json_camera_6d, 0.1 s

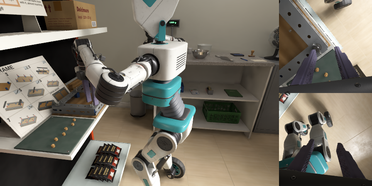R 129 -226 1323, 16 97 15, 86 -22 45, 56. L -230 38 785, 3 91 42, 78 24 -58, 45. Base. Camera 435, -1 -92 -40
{"right": {"position": [0.129, -0.226, 1.323], "rotation": [-0.475, -0.058, 0.878, 0.865, -0.217, 0.454], "gripper": 0.056}, "left": {"position": [-0.230, 0.038, 0.785], "rotation": [0.628, -0.347, 0.697, 0.778, 0.244, -0.579], "gripper": 0.045}, "base": [0.000, 0.000, 0.000]}

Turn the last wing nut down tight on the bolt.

{"right": {"position": [0.129, -0.226, 1.323], "rotation": [-0.475, -0.058, 0.878, 0.865, -0.216, 0.454], "gripper": 0.056}, "left": {"position": [-0.206, 0.049, 0.744], "rotation": [0.624, -0.401, 0.671, 0.779, 0.246, -0.577], "gripper": 0.070}, "base": [0.000, 0.000, 0.000]}
